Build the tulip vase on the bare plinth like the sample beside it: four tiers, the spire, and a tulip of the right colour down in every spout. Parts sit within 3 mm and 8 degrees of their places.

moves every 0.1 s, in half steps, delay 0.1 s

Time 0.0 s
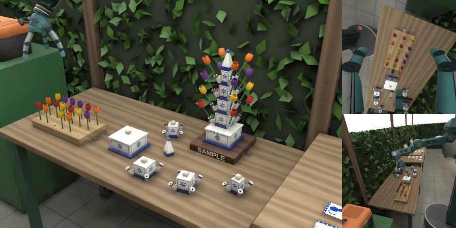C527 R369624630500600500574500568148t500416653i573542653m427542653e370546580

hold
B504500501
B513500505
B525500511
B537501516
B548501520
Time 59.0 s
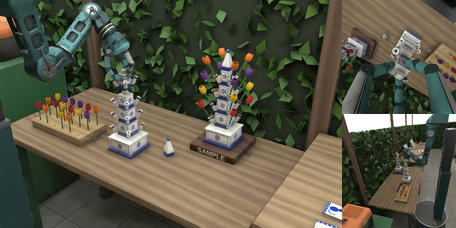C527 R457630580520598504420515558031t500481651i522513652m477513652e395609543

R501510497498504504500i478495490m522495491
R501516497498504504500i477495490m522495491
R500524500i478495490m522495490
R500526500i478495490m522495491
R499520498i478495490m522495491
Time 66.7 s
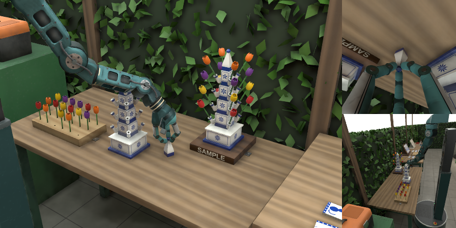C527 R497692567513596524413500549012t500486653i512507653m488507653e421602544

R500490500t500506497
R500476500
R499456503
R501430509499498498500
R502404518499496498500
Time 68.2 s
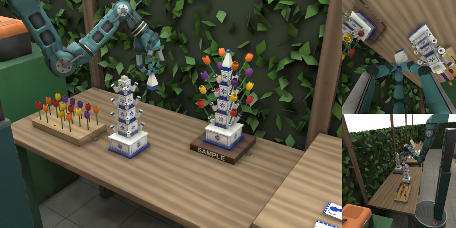C527 R480624581510597524405502531011t500487652i512507653m488507652e410606546

R412420502502476503500
R415438495502476503500
R429464492502480503500
R449494493501486502500
R471512496501490502500
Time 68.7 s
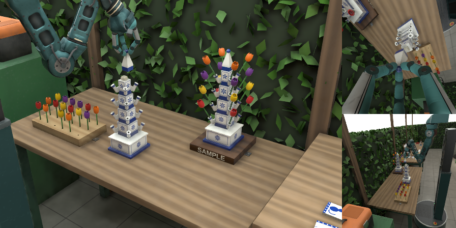C527 R459608581504596527401501512011t500487652i512507653m488507652e408606547

R489514498
R500510500t500507497i491494495m508495496
Rt500506497i492495496m507496496
Ri492495496
Ri492495496
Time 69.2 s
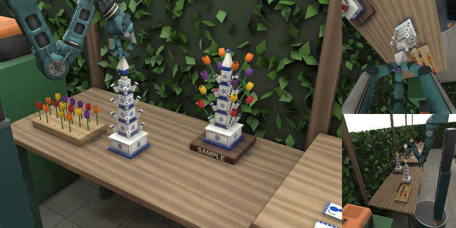C527 R456610580502596528400500509011t500486652i512507653m488507652e404607544

R500500500i492495496
hold
hold
R500502500494500499500
R498504501492502498500
R498510504491502497500
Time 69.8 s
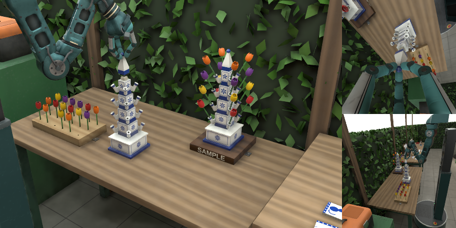C527 R456611580503597525400501509011t500486652i512507653m488507652e404607544

R498516504491502497500
R498522501492500498500
R498526501
R500522500
R502514499
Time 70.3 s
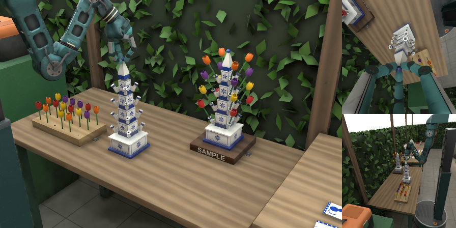C527 R456616581504598519401503510011t500486652i512507653m488507652e401608544

R502506499
hold
Rt500507497i491494495
Rt500508496i490493494m509495496
Rt500509496i489492494m510494495
Ri489492494
Ri489492494
Ri489492494
Rt500507497i492494496m507496497
Rt500502499i497498499m503498499
Rt500499500i501500500m499500500
Rt500499500i501501500
Rt500498500i502501500m498501500
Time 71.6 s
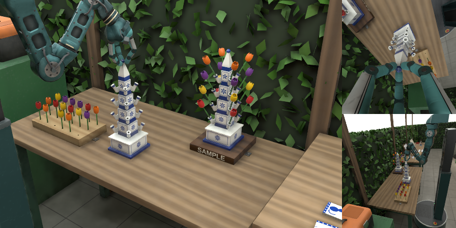C527 R456617580505598520401503510013t500485653i513507653m487507652e399608543

Rt500498500i502501500m498501500
Rt500494500i505503500m495503500
Rt500491500i508505500m492505500
R500500500
hold
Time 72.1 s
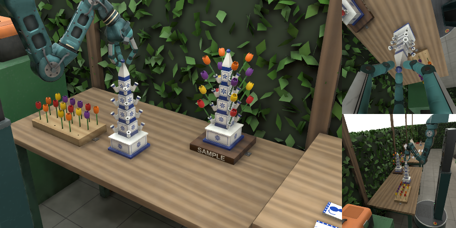C527 R456617581505598519401503510027t500478653i519511653m481511652e399608543

hold
hold
R500498500i500500499
R500488500
R498478501
R492470510499496498500
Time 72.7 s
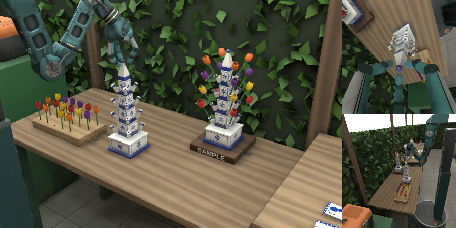C527 R456616581505598520401503510034t500475653i521512652m478513652e400608543

R483470521499490498500
R465486541497482499500
R444506557494474499500
R425526570492470498500
R412540574493466500500
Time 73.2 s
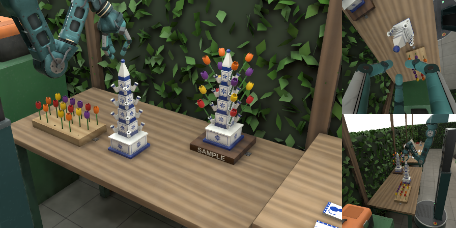C527 R447613590503598517400504495034t500475653i521512652m478513652e400607548

R407550570493466500500
R408556564493466500500
R408562560493468500500
R407564556494468502500
R405566552496468501500
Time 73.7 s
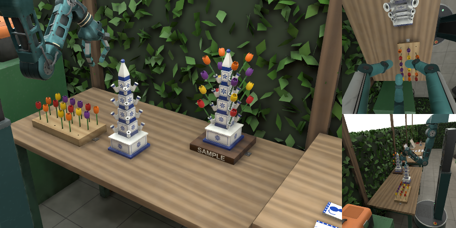C527 R422627608500600509407503464034t500475653i521512652m478513652e390609546

R404568551496468501500
R406568550496470501500
R405568552496470501500
R405568552497470502500
R406568550497470502500
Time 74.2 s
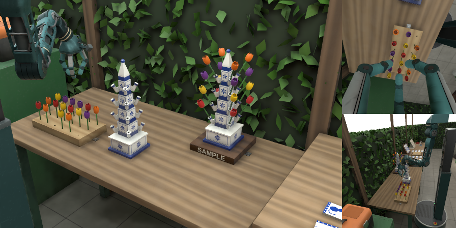C527 R397645621499600503421501439034t500475653i521512652m478513652e385609546

R407570548497470499500
R410572546497472499500
R422568538500476500500
R440564529500482500500
R462554516500488500500
